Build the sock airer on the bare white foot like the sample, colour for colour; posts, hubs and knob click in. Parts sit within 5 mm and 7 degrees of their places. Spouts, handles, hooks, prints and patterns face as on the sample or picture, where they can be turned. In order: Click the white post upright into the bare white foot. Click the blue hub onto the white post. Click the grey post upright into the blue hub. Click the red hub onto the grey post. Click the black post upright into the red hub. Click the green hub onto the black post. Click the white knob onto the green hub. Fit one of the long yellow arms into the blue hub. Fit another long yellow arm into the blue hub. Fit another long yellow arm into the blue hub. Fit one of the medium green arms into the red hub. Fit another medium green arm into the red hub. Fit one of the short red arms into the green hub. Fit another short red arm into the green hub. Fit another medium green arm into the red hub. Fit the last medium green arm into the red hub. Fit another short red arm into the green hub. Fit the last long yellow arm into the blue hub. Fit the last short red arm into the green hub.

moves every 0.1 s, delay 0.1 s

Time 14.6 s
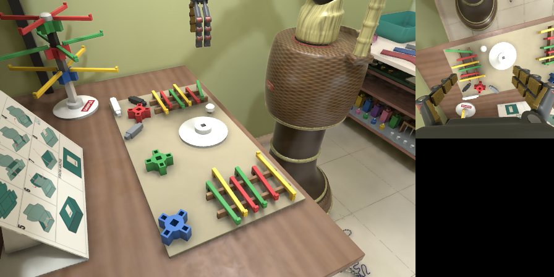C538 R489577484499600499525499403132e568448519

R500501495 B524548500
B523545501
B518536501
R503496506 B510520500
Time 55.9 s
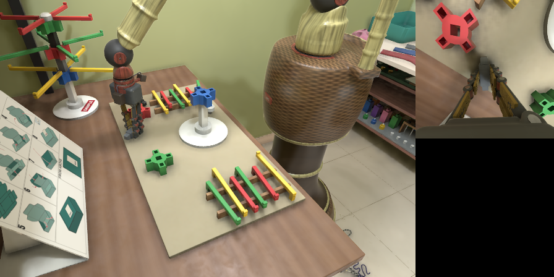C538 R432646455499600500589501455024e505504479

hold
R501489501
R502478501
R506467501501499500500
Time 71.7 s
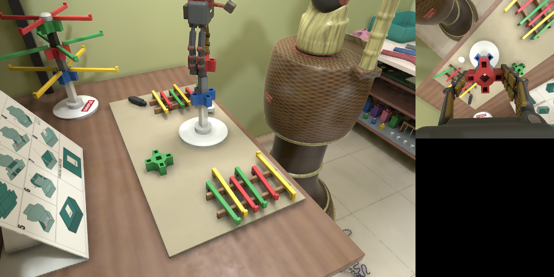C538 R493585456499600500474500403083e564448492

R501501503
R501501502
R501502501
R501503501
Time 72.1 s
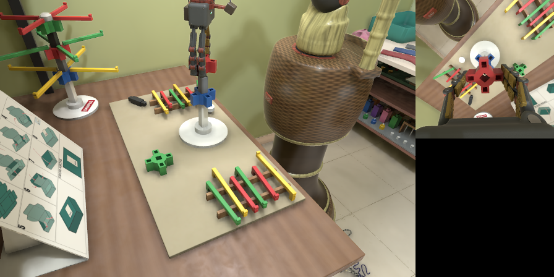C538 R494587457499600500474500403083e564448492

R500503501
R500504501
R501504501
R501504501
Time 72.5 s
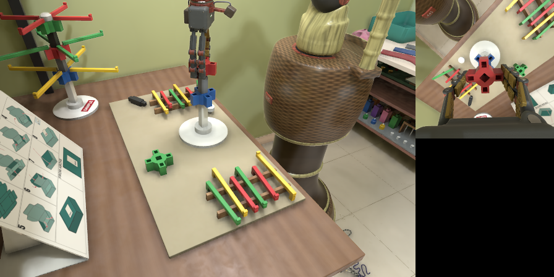C538 R493589457499600500474500403083e563449492

R501504501
R501504501
R501503501
R501504501
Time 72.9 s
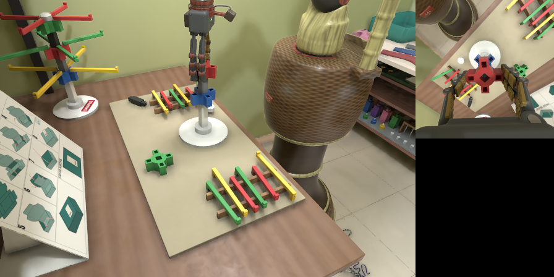C538 R494591457500600500474500403083e562449491

R501505502
R501506502
hold
R501506501
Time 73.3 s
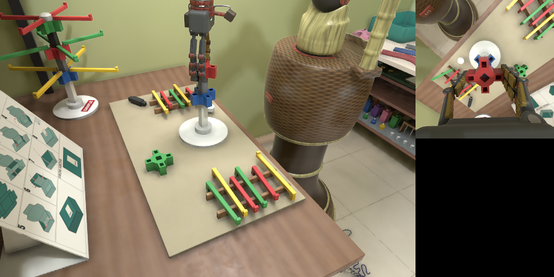C538 R494591457500600500474500403083e561450491

hold
hold
R501502502
R501499502500500500515
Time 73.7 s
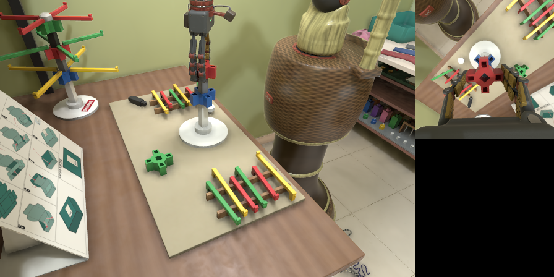C538 R494591457500600500474500403083e561450491

R501498502
hold
hold
hold
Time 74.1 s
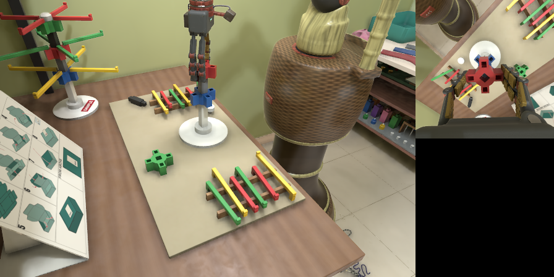C538 R494591457500600500474500403083e561450491

R501498501
hold
hold
R501497501
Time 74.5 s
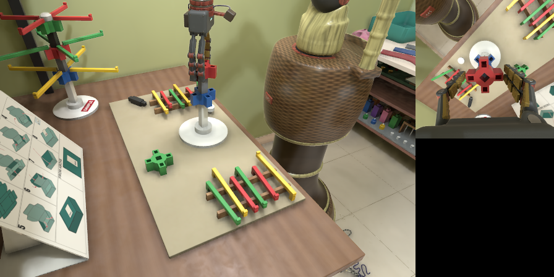C538 R494591457500600500474500403098e561450491

R501489501
R500480502500500500460
R498471504500500500460
R494468506499500500460
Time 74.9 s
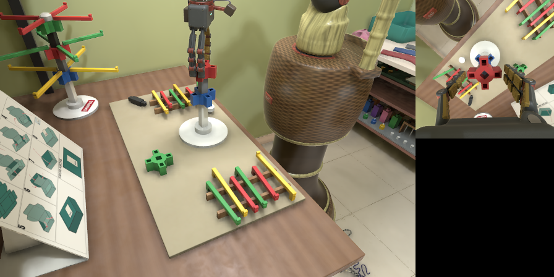C538 R493586457500600500474500403098e563448492

R486472511499501500500
R477479516499502500500
R469491523499503501460
R463500527498503501460
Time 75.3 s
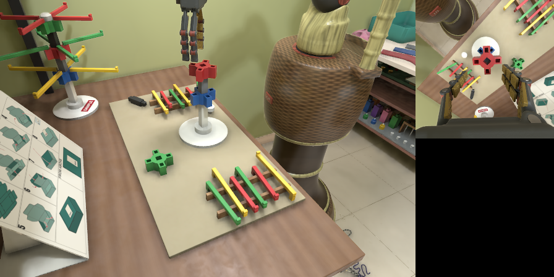C538 R487576461499600499473499404086e566446496

R462514531496504501460
R461525532495506502500
R462536533495507503500
R462540533495507503500
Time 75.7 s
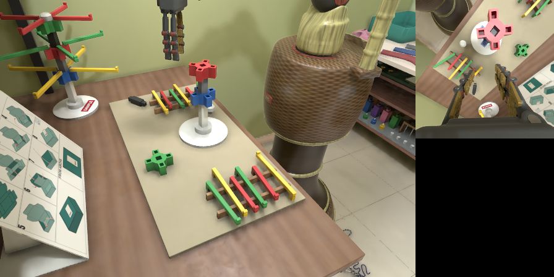C538 R471583473498600493466493406050e555450498

R463543534495507503500
R462544535495507504500
R462544535495506504500
R462544535495506504500
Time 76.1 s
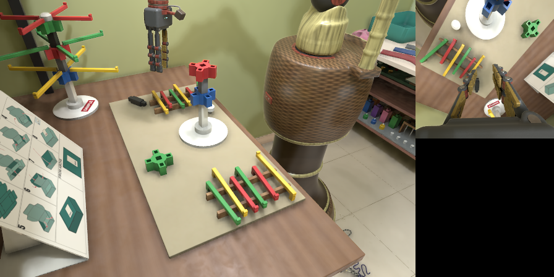C538 R455601487494599486458485410042e538460503

R462543534496507504500
R462543534496507504500
R463542531497505503500
R465539527497504503500
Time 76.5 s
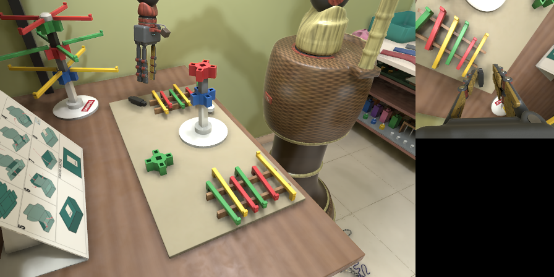C538 R439618500489598481451478415042e522474511

R471533518
R477525510
R485516502
R491510499
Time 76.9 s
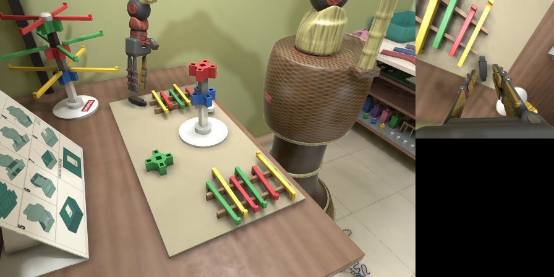C538 R427631508488597479450475417042e511489517

R496504498
R498501499
hold
hold
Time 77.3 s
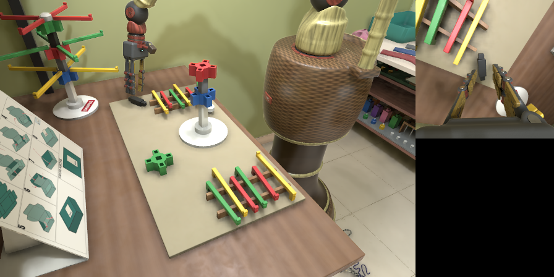C538 R425634507487597479450475417042e509492517

R501499499
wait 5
R502498499
Re495500498
hold
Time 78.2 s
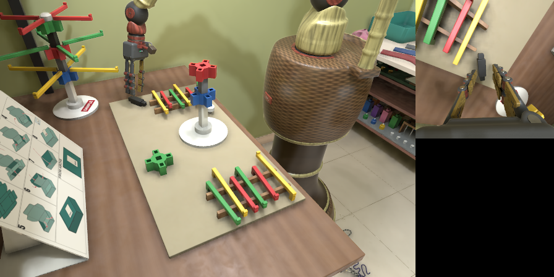C538 R425634507487597479450475417042e508492517

R501498499
hold
hold
R502505500500501501500
R502512500
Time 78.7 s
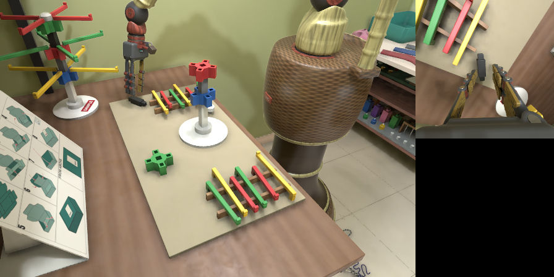C538 R425634507487597479450475417042e508492516

R502518500
R501519500500500500460
R502517500500500500460
R501512500500500501460
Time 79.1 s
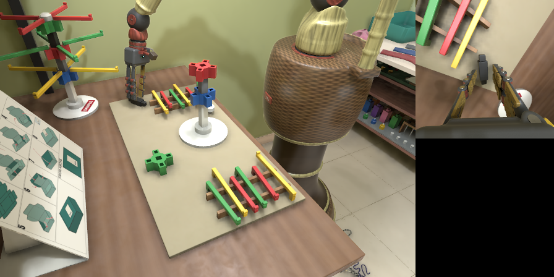C538 R425641507486597479449475418042e506496517

hold
R501500500500500500461
R501498500500500500500
hold
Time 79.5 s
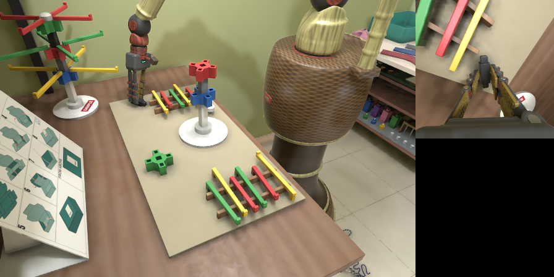C538 R425644507486597479449475418027e505499517

hold
hold
hold
hold
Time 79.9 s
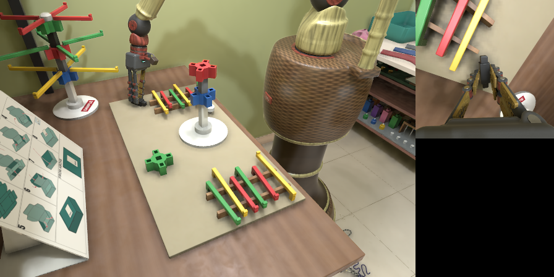C538 R425644507486597479449475418027e505499517

R501489499
R502479499
R505466497
R513461493499501498500
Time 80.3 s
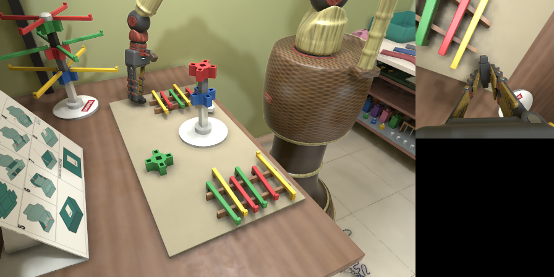C538 R425639507486597479449475418026e506496517

R523455485496503492500
R534453479493505486500
R540452475489507480500
R542453475485509475500
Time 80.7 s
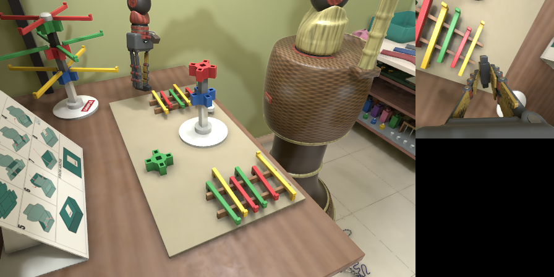C538 R435622501496596474442476422026e513484515

R541455475482510473500
R540457476480510473500
R539457475479510474500
R539456476478510475500
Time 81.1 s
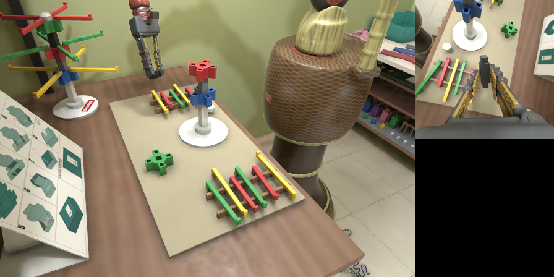C538 R451605491522584451425482436026e516479517

R539456475477510477500
R539456476476510478500
R539457476475510479500
R538458476474510481500
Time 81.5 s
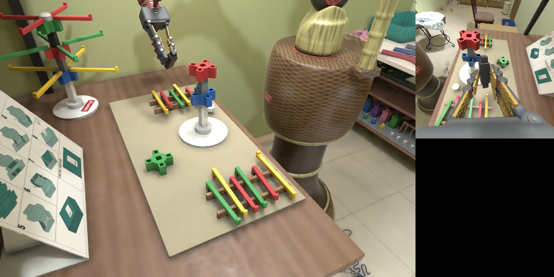C538 R466588481535556425413490452026e518477522

R537459476473510482500
R536462476474509484500
R535470476478508487500
R532479476482506491500
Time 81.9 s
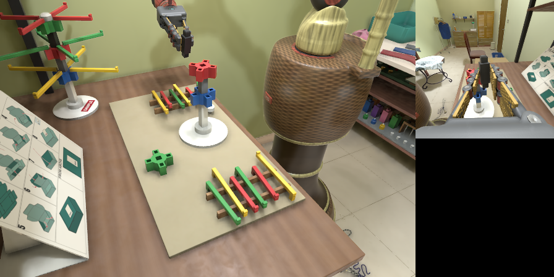C538 R481573471532519407406496466026e520476525

R528493477487504494500
R523504479491502496500
R516510485495501497500
R510510491
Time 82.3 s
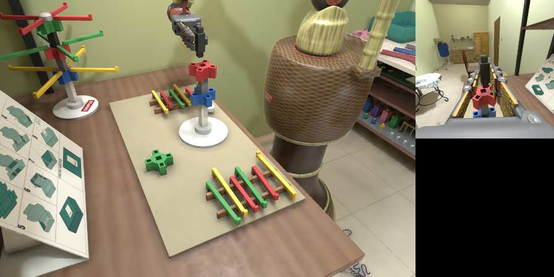C538 R491571462528501404404499472026e520478522

R505507496
hold
R502500500
hold
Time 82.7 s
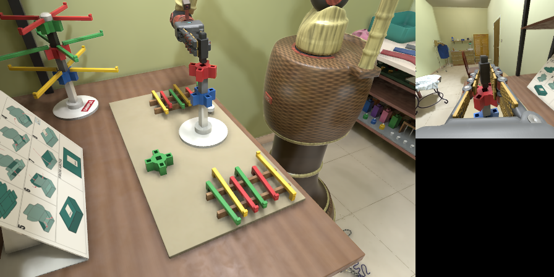C538 R492574461528500404404499472026e519480521

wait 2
R501500500
R501502501501500500500
R501504501
R501504501
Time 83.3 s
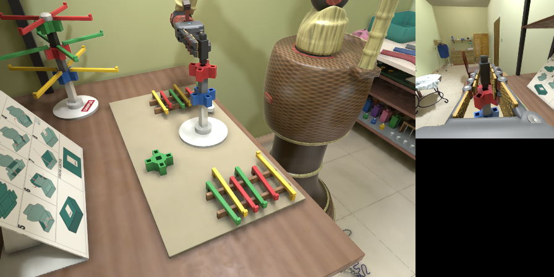C538 R493575461528501404404500472026e518481521

R501504500
R501504500
R501505500
R501505500
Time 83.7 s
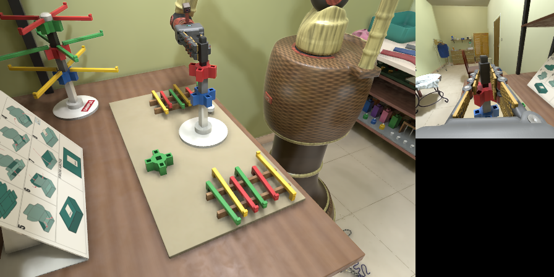C538 R492578461528501404404500472026e517482522

R501504500
R502504500
R502504500
R502504500
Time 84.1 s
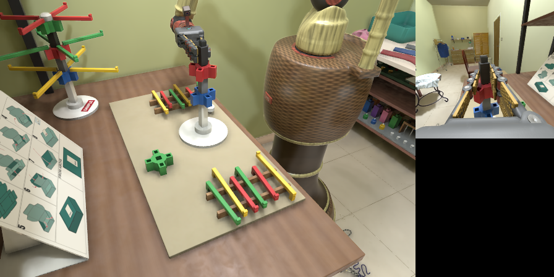C538 R492580461528501404404500472026e516484522

R501504500
R501505499
R501507499
R501508499
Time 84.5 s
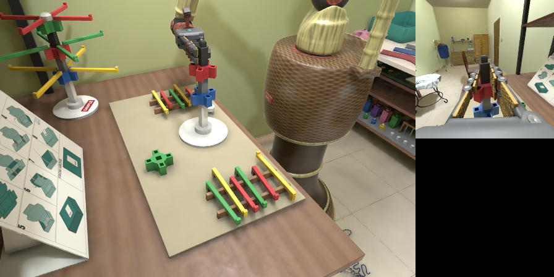C538 R492580461528499404404499472026e515486522

R501499499501500500500
R501498499502500500500
R502498499
hold
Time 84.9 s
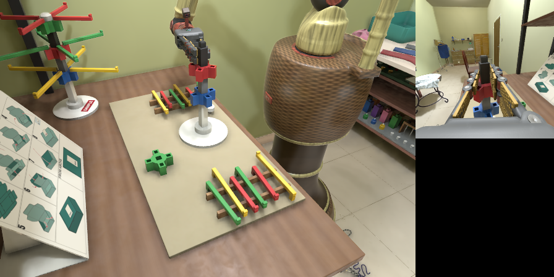C538 R492581461528500404404500472026e515486522

hold
hold
R502498500501501500515
hold
hold
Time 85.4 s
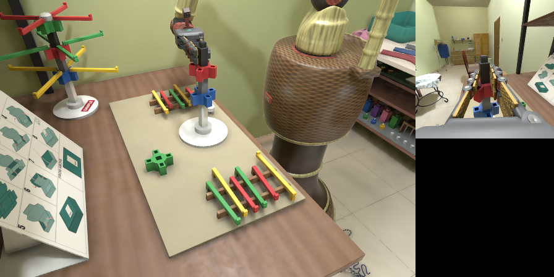C538 R492581461528500404404499472026e516485522

R501499500501500500500
R501499500
hold
R501498501
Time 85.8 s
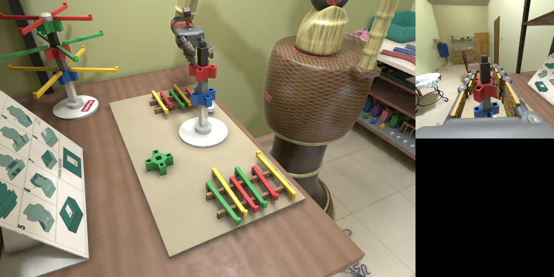C538 R492581461528501404404500472041e516485522

R499496508
R496494516500500500540
R492493521500500500540
R488493520501500501540
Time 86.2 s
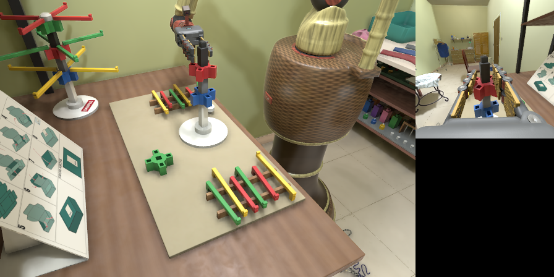C538 R492580464528501404404500472041e516484524

R479495511503500501540
R471497500506500502540
R461501487512499504540
R455503478519498506537
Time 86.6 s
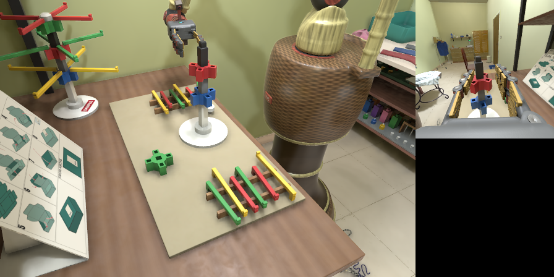C538 R483578470528505404404500472061e516484526

R456505474524498507500
R464508473526498508500
R475514472526498509500
R485520470526498510500
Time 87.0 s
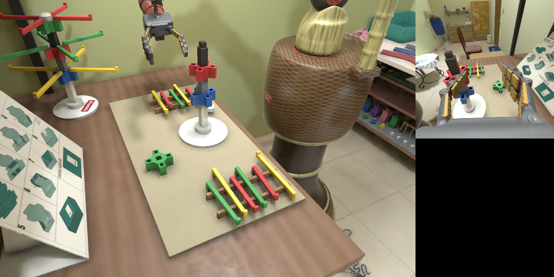C538 R466581460530535411405500469096e516479517

R492528467527499511500
R497534465528499511500
R500538464528498511500
R501539464528497511500
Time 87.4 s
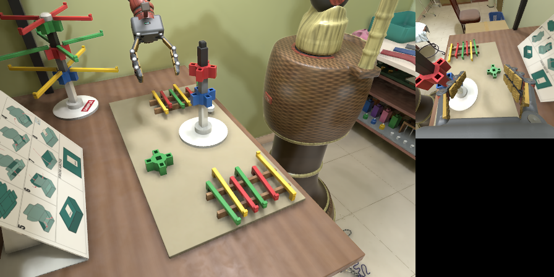C538 R461592447525568431406500466098e521474503

R501539465529497512500
R502539466529498512500
R502539466528498513500
R502541466527497513500
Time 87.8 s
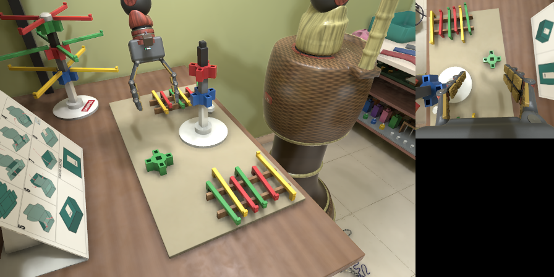C538 R461608433515592463407501463098e524474484

R500541466523497511500
R499540468517498509500
R500535477511499506500
R501527486506500503500
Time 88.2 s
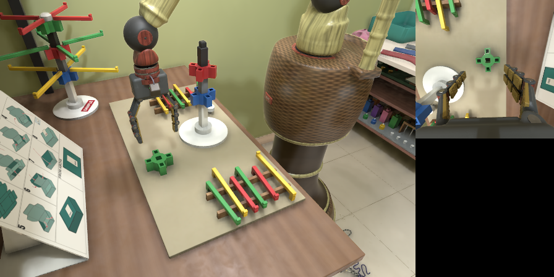C538 R460625418502600494408500460098e525484463

R501517494502500502500
R501511497
R502506499
R501502500500500500500
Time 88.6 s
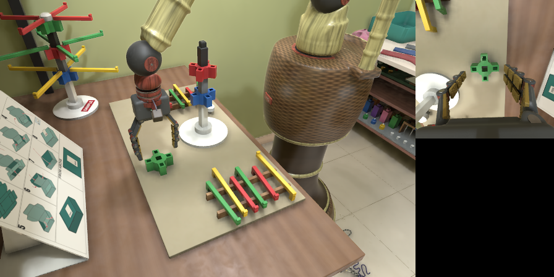C538 R460634413499600500409499459098e523491457

hold
R501499501
hold
hold
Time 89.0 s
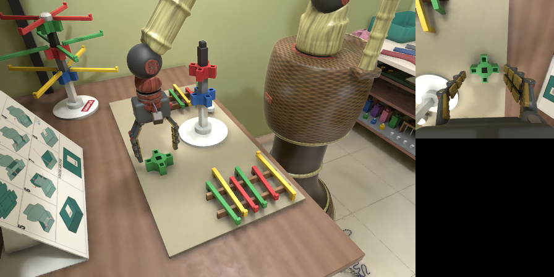C538 R460635413499600500409499459098e523492456

hold
hold
hold
R500498503
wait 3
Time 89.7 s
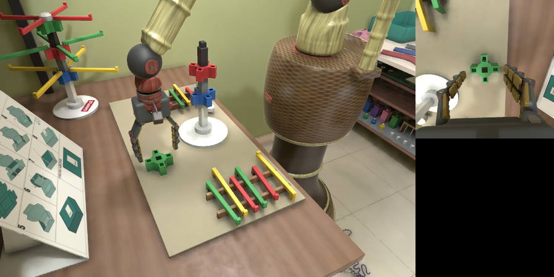C538 R460635413499600500409499459098e523492457

R501506502
R501514502
R501522503
R500523501499500501460
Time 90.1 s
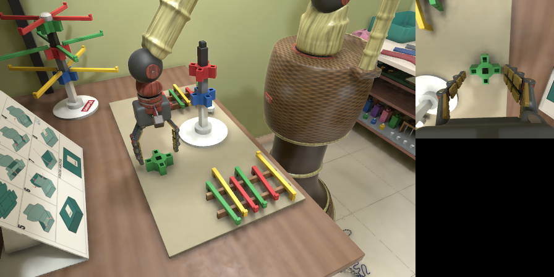C538 R460639414500600500409500459098e522494456

R500520501499500501460
R501514501499500500460
R501505501
R502501502500500500460
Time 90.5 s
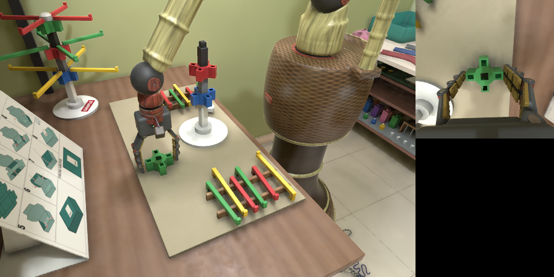C538 R460647414499600499409499459094e520500455

R501498501500500500460
R501498501500500500460
R501498501500500500490
R501498501500500500490
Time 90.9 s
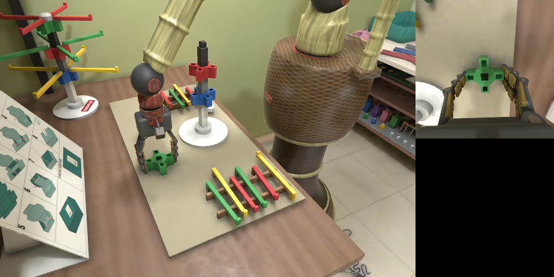C538 R460647414499600499409499459083e520500455

R501498501500500500490
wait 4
R500489501
R501478502
R504461505
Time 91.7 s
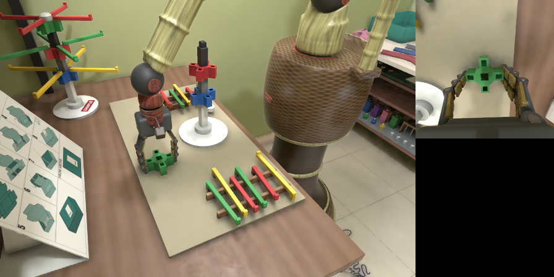C538 R460646414500600500409500459083e520500455

R510450509500499500500
R515441514
R520438518
R523437520500498499500
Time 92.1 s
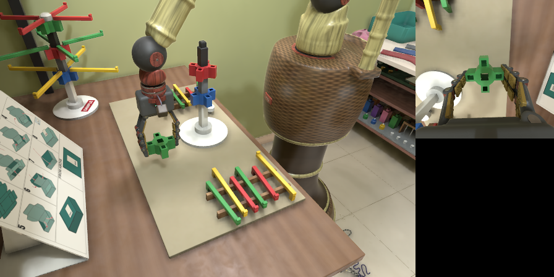C538 R463629417499600499409498459083e527485460

R524437521501497499500
R524438521501497499500
R524438521501498499500
R524438522501498499500
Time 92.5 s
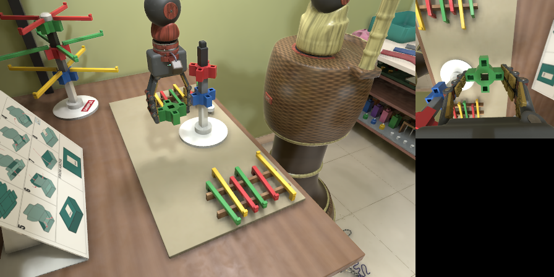C538 R473604425498600499410498456083e540466470

R524438523501498499500
R524439524501497499500
R523440526
R522443529501498499500
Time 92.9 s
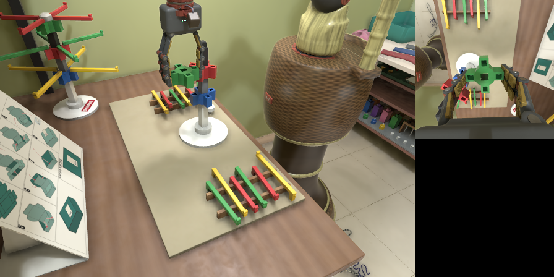C538 R482580433498600499412498453083e556452482

R520448532500498499500
R517460534500498499500
R514474534501498499500
R510489531
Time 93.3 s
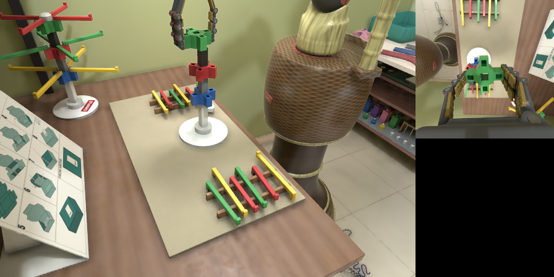C538 R490561445498600499413498451083e571443494

R507500527
R505507519
R504509512
R502506506
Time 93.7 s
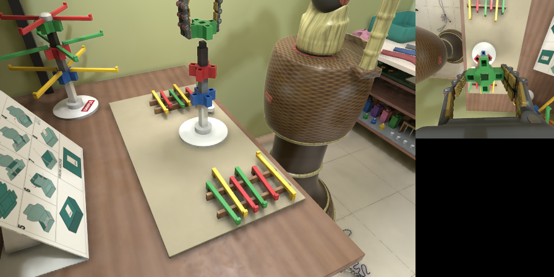C538 R493560456499600500414499450083e576441498

R502503504
hold
hold
hold
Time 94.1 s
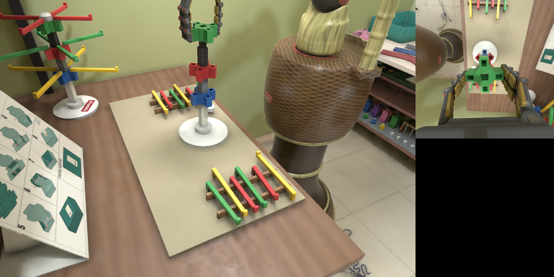C538 R494562457499600500414500450083e576441498

hold
R500499501
R499502502499500500500
R500503503
R500502503
